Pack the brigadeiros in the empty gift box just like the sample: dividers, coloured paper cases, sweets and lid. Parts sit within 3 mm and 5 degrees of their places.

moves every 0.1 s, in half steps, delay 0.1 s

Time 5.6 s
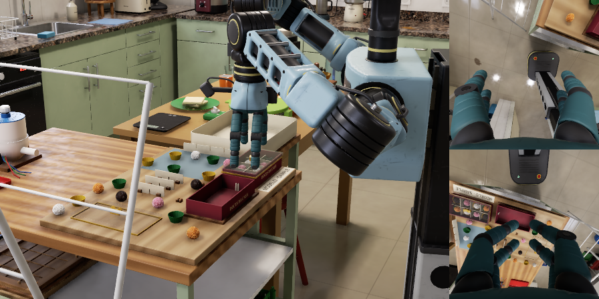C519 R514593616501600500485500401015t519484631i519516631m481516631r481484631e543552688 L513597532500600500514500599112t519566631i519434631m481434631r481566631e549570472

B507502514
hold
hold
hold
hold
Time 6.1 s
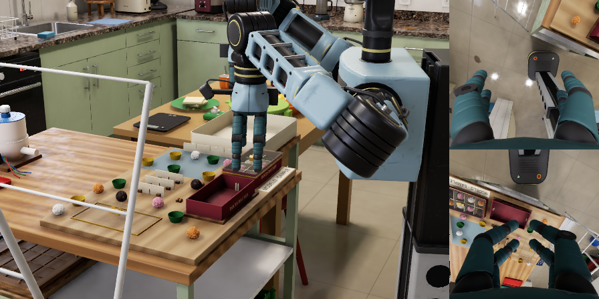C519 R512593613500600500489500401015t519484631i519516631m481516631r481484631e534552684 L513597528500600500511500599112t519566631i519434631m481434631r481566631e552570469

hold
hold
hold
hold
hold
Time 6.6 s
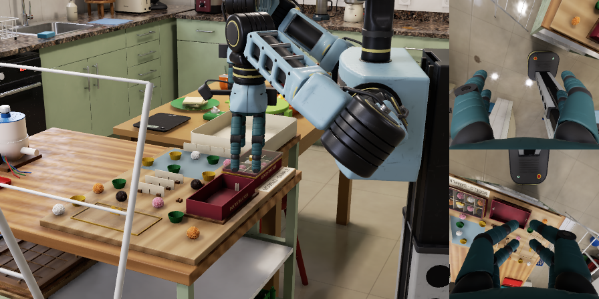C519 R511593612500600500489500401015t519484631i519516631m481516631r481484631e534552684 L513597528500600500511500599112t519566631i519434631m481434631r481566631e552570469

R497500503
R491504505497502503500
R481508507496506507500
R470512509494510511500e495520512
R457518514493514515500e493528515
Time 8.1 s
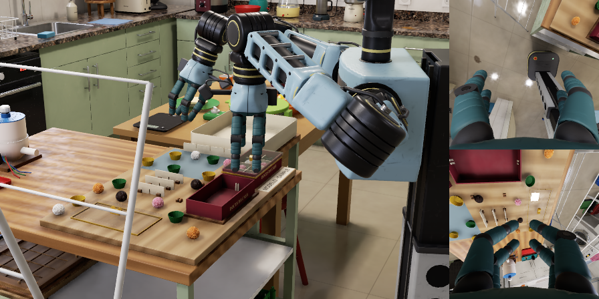C519 R473609631460592494457476413015t519484631i519516631m481516631r481484631e535572696 L513597528500600500511500599112t519566631i519434631m481434631r481566631e552570469

R400570649508544553500e543582549
R413570664514544556500e554582547 Le497502500
R430570678521540556500e565582546
R451566688529536555500e574572546
R471560694538528555500e584564543
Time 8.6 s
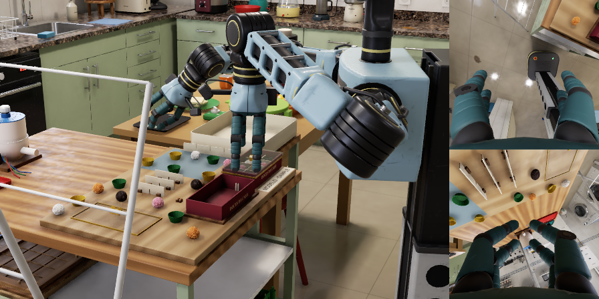C519 R453622661432572515444464425015t519484631i519516631m481516631r481484631e543588706 L513597529500600500511500599112t519566631i519434631m481434631r481566631e552570469

R490552697549520554500e595558542
R506538700562502551500e610544542
R511520696576478543500e616522539
R506504671583452525500e614502535
R495492628582432508500e585490523
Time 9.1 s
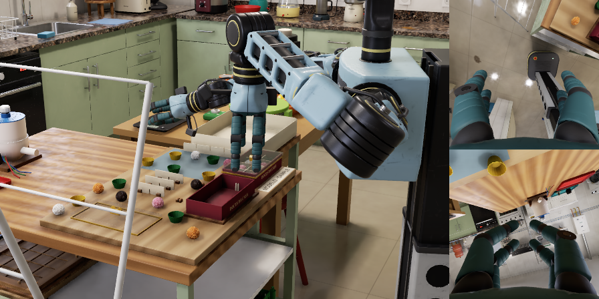C519 R450630700414535537453475416016t519484631i519516631m481516631r481484631e562598714 L513597529500600500511500599112t519566631i519434631m481434631r481566631e552570469

R483488577575420500500e558488514
R475486526567412501500e529498506
R476484482560404509500e508510499
R481480448553402523500e491528492
R495472428548402542500e479540488
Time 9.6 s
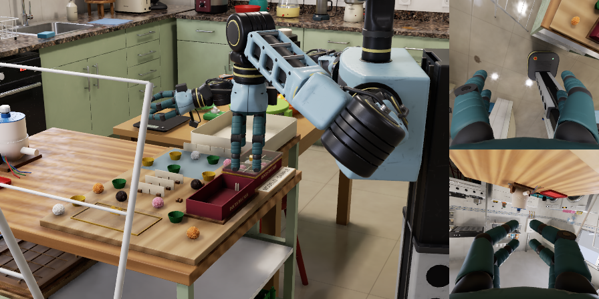C519 R446628710403523498506519402016t519484631i519516631m481516631r481484631e574597717 L513597529500600500511500599112t519566631i519434631m481434631r481566631e551570469

R511456424542408566500e473548483
R534438434538418589500e468554479
R557422453533434611500e468560473
R578406481524454631500e466564466
R594382515504484652500e456576456
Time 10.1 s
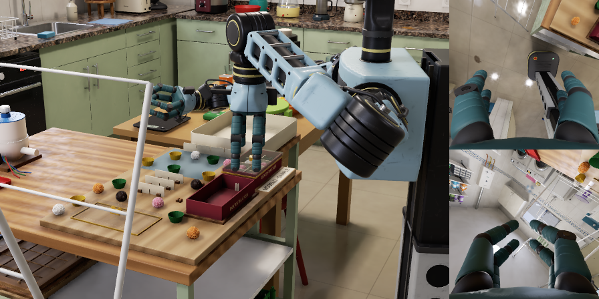C519 R450618696417486446537558428016t519484631i519516631m481516631r481484631e569606714 L513597529500600500511500599112t519566631i519434631m481434631r481566631e551570469

R594354565468518663500
R575348614420544650500
R551370654376550621500e397596386
R537412671344534597500e387580367
R539454670328516591500e382556358
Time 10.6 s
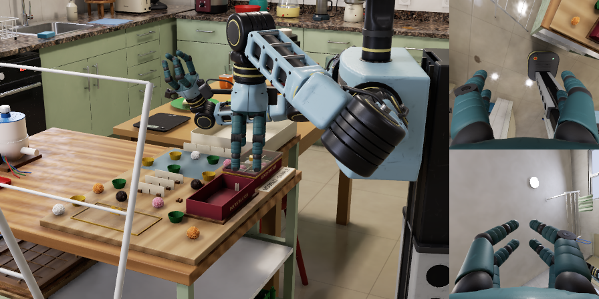C519 R464588713462410479472533410016t519484631i519516631m481516631r481484631e558621702 L513597529500600500511500599112t519566631i519434631m481434631r481566631e552570469

R547490650324502603500e377520351
R554520617321502619500
R553548577318506629500
R540574536316512625500
R528592507324514609500
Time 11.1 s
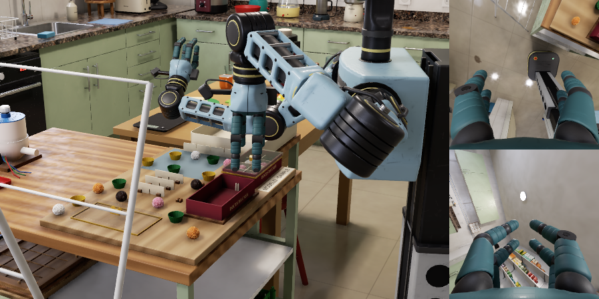C519 R475588742527446579492416446016t519484631i519516631m481516631r481484631e534626675 L512597529500600500511500599112t519566631i519434631m481434631r481566631e552570469

R521600497340514583500
R523600501357510560500e446398458
R529596509375506542500e463410485
R534590512391502532500e475422505
R532586508403498526500e484432516
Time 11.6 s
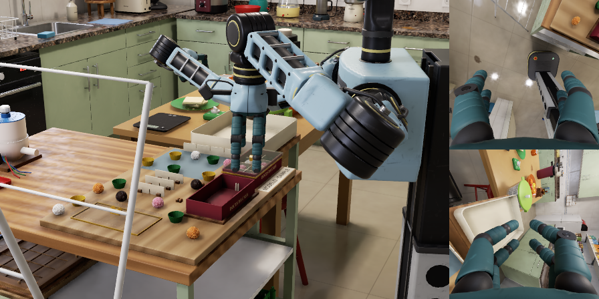C519 R481609744538551577537415538016t519484631i519516631m481516631r481484631e520608660 L513597528500600500511500599112t519566631i519434631m481434631r481566631e552570469

R527578502413494527500e491442521
R518572491421492526500e496450520
R510564482430488528500e495456519
R500556474437488526500e497458519
R496546471444486527500e499464514
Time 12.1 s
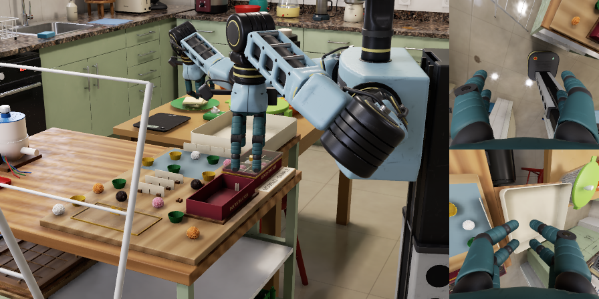C519 R485625742523590537545456578016t519484631i519516631m481516631r481484631e517596663 L513597529500600500511500599112t519566631i519434631m481434631r481566631e552570469

R490538468451486524500e500470516
R490530468458488522500e500470513
R489524470465490520500
R490516474472492518500
R491512480477492515500
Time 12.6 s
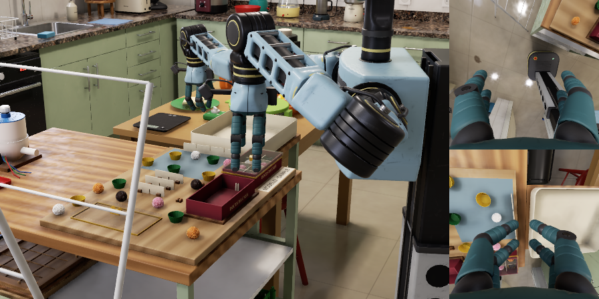C519 R482633736506599509542489590016t519484631i519516631m481516631r481484631e517590666 L513597529500600500511500599112t519566631i519434631m481434631r481566631e552570469

R494506485485494511500
R495504491
R499502494495498503500
hold
hold
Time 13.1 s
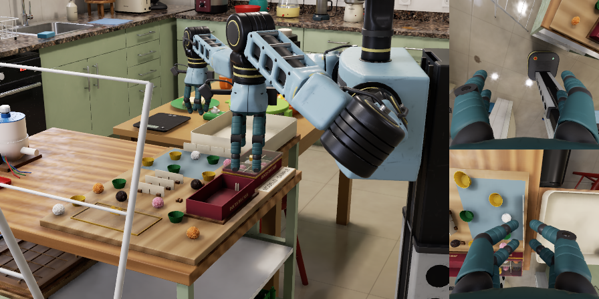C519 R480634733500600500539500592016t519484631i519516631m481516631r481484631e517589666 L513597529500600500511500599112t519566631i519434631m481434631r481566631e552570469

R503498500500500500500
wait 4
R501500498
R503500497
hold
hold
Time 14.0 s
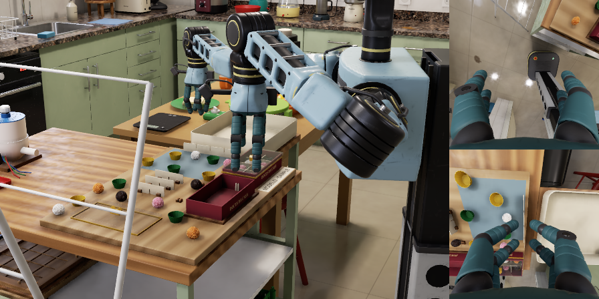C519 R480634733500600500539500592016t519484631i519516631m481516631r481484631e517589666 L513597529500600500511500599112t519566631i519434631m481434631r481566631e552570469

R503498500
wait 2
R503496500 L503496500
R503486500e500484500 L503488500e499484502
R503470500e500466500 L503472500e499468502
R503452500e500448500 L503452500e499450502
R503436500e500438503 L503436500e497438503
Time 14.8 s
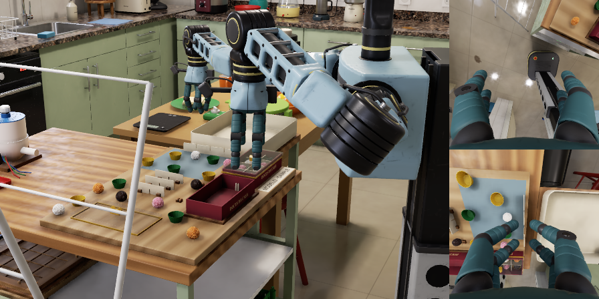C519 R480632733500600500539500592016t519484631i519516631m481516631r481484631e517587666 L513595529500600500511500599112t519566631i519434631m481434631r481566631e552568469

R503428500e500434503 L503426500e497432503
R503428500e500436503 L503428500e497432503
R503434500e500438503 L502434501e497436503
R503446500e500446503 L502446501e499444502
R503450500e500450503 L503450500e497450500
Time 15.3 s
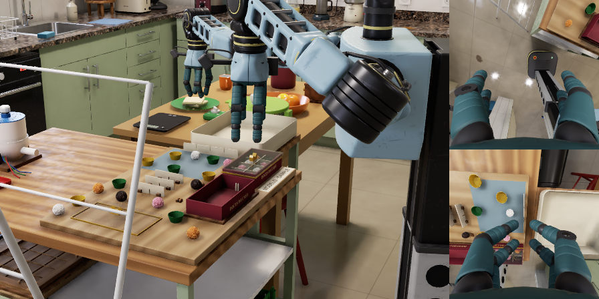C519 R480619733500600500539500592016t519484631i519516631m481516631r481484631e517574666 L513582529500600500511500599112t519566631i519434631m481434631r481566631e552556469

R503450500e500450503 L503450500e498448499
R503452500e502448501 L503454500e498446499
R503466500e502460501 L503466500e501456498
Le500474500
hold
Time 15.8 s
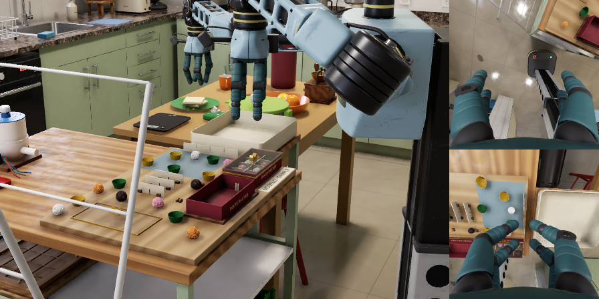C519 R480610733500600500539500592016t519484631i519516631m481516631r481484631e517564666 L512573529500600500511500599112t519566631i519434631m481434631r481566631e552546469

hold
hold
hold
R508500506503504497500
R517504514509510492500
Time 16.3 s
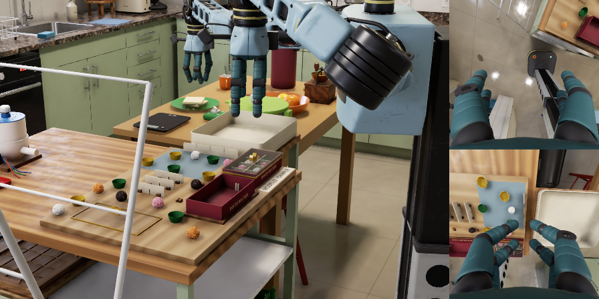C519 R480609733500600500539500592016t519484631i519516631m481516631r481484631e517563666 L512572529500600500511500599112t519566631i519434631m481434631r481566631e552545469

R528508526516518484500
R542512537523528478500
R554514550534536471500
R565514562545544465500e510550510
R575510570558550462500e511564515
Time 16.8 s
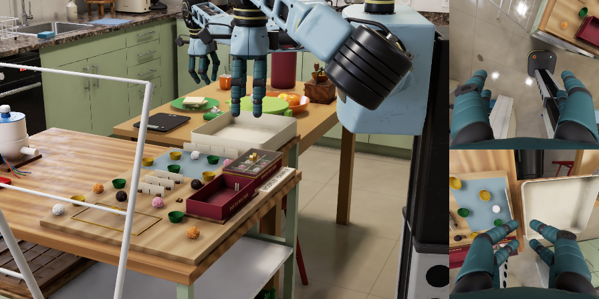C519 R487611739514598513553482583016t519484631i519516631m481516631r481484631e518567667 L512572529500600500511500599112t519566631i519434631m481434631r481566631e552545469

R581502578571556458500e520572514
R583490579587556458500e523578514
R577476579601552459500e528582513
R567462573617544462500e537590512
R549452564632532466500e545596511
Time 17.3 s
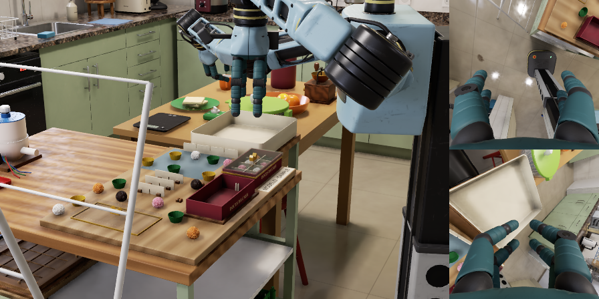C519 R503610756550572547564432536016t519484631i519516631m481516631r481484631e521580669 L512572529500600500511500599112t519566631i519434631m481434631r481566631e552545469

R524444546644514471500e555600512
R492446525653490479500
R474422510655468470500
R465370495654456449500e581582531
R450326466653450425500e584568543
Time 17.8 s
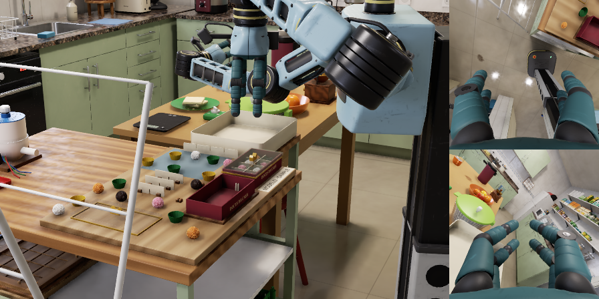C519 R506596764559493581551426457016t519484631i519516631m481516631r481484631e532599671 L512572529500600500511500599112t519566631i519434631m481434631r481566631e552545469

R420318421653448406500e588556550
R387342388646456380500e593542564
R366382373646482356500e597514590
R355438343661492356500
R365522315679476362500
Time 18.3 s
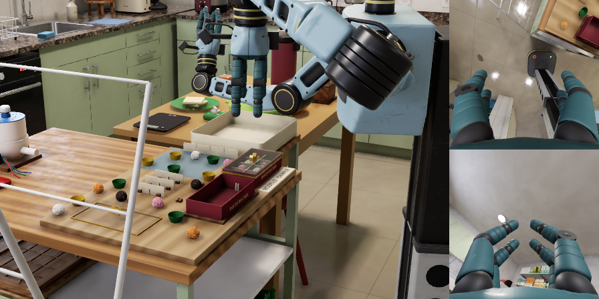C519 R486562747496406533529467410016t519484631i519516631m481516631r481484631e548610681 L513572529500600500511500599112t519566631i519434631m481434631r481566631e552545469

R401634309681450359500
R467746348673434345500
R538798404663434341500
R566754433660438373500
R565676453658436413500
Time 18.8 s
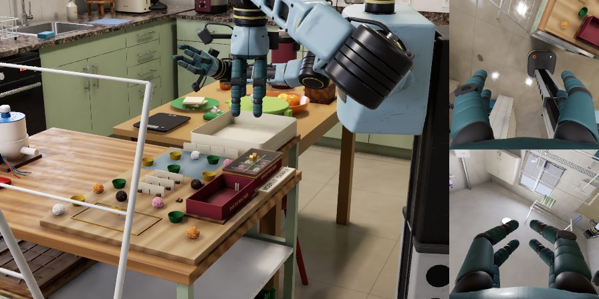C519 R471595713434474430563531429016t519484631i519516631m481516631r481484631e567597706 L513572529500600500511500599112t519566631i519434631m481434631r481566631e552545469

R552606478654432446500
R546566523651432459500
R550534575644440464500
R555504618637450463500
R544482619620452475500e475432508
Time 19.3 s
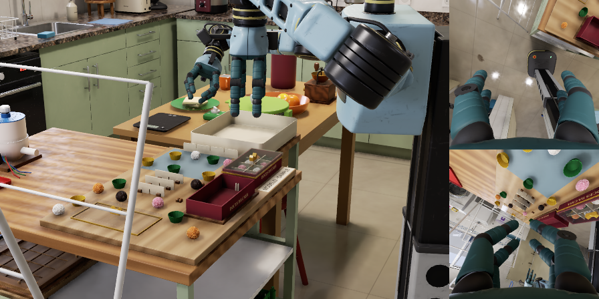C519 R482618714475572435593536503016t519484631i519516631m481516631r481484631e564579713 L512572529500600500511500599112t519566631i519434631m481434631r481566631e552545469

R518474582591444490500e473444501
R492474538563432503500e470454496
R477478509545426509500e468460494
R473478501535426508500e470458493
R477478502530432507500e474462494
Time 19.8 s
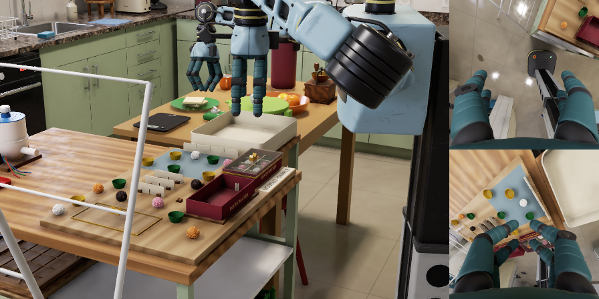C519 R484615728495597477581518555016t519484631i519516631m481516631r481484631e559568714 L512572529500600500511500599112t519566631i519434631m481434631r481566631e552545469

R484478507527438505500e478462495
R490478512524446502500e484466494
R493478515521452499500e484470494
R496478515518460500500e487476494
R497482513516468500500e491478495 Le499496502
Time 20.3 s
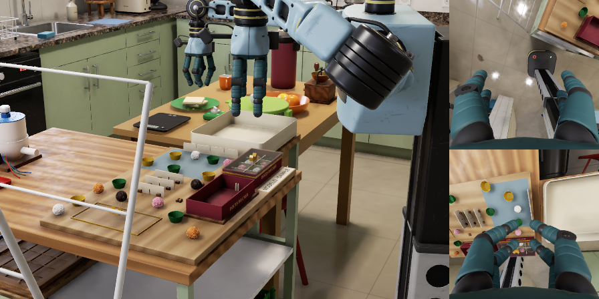C519 R481611731499600493553507585016t519484631i519516631m481516631r481484631e555561713 L513572529500600500511500599112t519566631i519434631m481434631r481566631e552545469

R498486512513476500500e493480496
R499488507508482499500
R502492504
hold
hold
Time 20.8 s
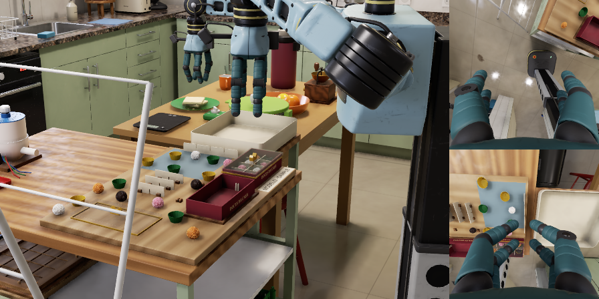C519 R480609733500600500540500592016t519484631i519516631m481516631r481484631e554558712 L513572529500600500511500599112t519566631i519434631m481434631r481566631e552545469

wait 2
R501504498 L503506500
R501518498e498520499 L503518500e497518500
R501536498e498536499 L503538500e497536500
R503554500e500552500 L503556497e500552500
R503562500e500558500 L501564498e500558500
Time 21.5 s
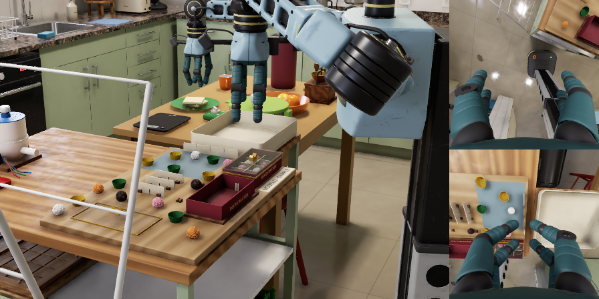C519 R480613733500600500540500592016t519484631i519516631m481516631r481484631e554560712 L513576529500600500511500599112t519566631i519434631m481434631r481566631e552547469

R503564500e500560500 L501564498e500560500
R503560497e498560499 L504560498e499560502
R503560497e498562499 L504560498e499560502
R503558497e498562499 L504560498e499560502
R503558500e498562499 L501558498e497560500
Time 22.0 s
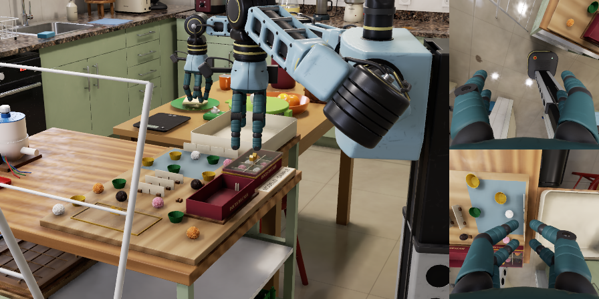C519 R480625733500600500540500592016t519484631i519516631m481516631r481484631e554571712 L513588529500600500511500599112t519566631i519434631m481434631r481566631e552559469

R503550500e498556499 L501552498e496554502
R503536500e497546497 L501536498e497542503
hold
hold
hold
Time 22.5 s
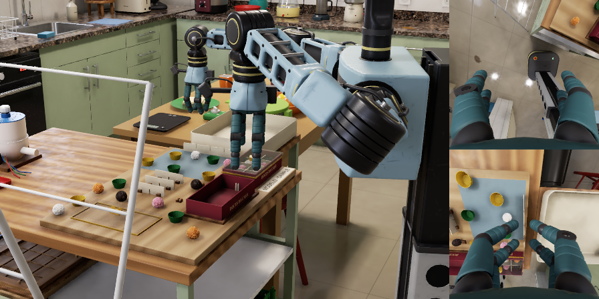C519 R480633733500600500540500592016t519484631i519516631m481516631r481484631e554582712 L512596529500600500511500599112t519566631i519434631m481434631r481566631e552569469

hold
hold
R501502498
R501514498
R501558498
R501602498502498501500
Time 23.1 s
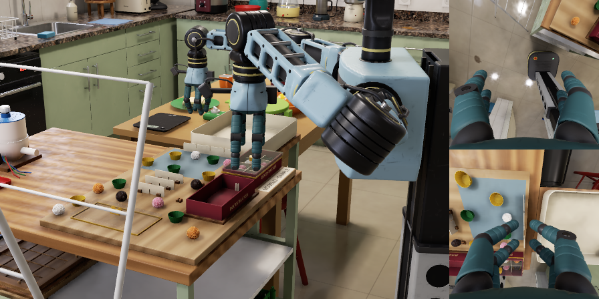C519 R480635733500600500540500592016t519484631i519516631m481516631r481484631e554582712 L512597529500600500511500599112t519566631i519434631m481434631r481566631e552569469

R501616498
R501602498
R501564498
R503532497
L504500498
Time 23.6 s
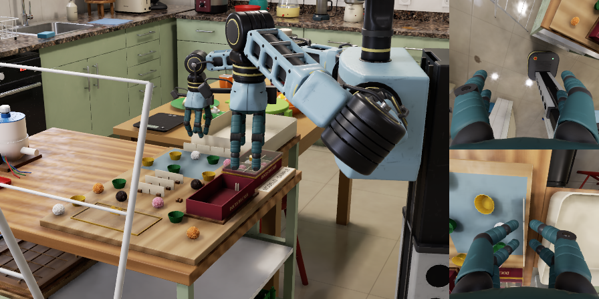C519 R480653733500600500539500592016t519484631i519516631m481516631r481484631e554588712 L512597529500600500511500599112t519566631i519434631m481434631r481566631e552569469

hold
hold
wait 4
R503506500
R503518500
R503534500
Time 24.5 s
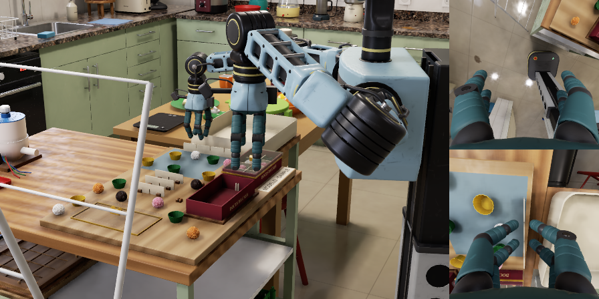C519 R480654733500600500539500592016t519484631i519516631m481516631r481484631e554589712 L513597529500600500511500599112t519566631i519434631m481434631r481566631e552569469

R501546498
R501546498
R501538498
R503524500
hold
